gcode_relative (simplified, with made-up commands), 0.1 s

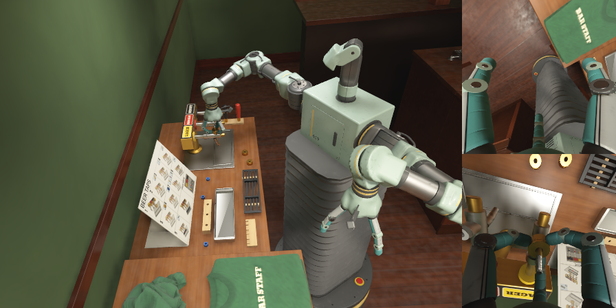R 290 -563 201, 0 0 -100, 73 68 0, 27, tips 0 -21 131, 20 8 132, -17 13 132. L 334 358 450, 0 0 -100, 84 -54 0, 142, tips 0 82 147, 71 -41 147, -71 -41 147. Base. Camera 849 687 1204, -35 -68 -65, -86 51 -8

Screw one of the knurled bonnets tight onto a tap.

T1 G91 G1 X0.0 Y0.0 Z0.0 A0.0 B0.0 C-1.6 S11.9
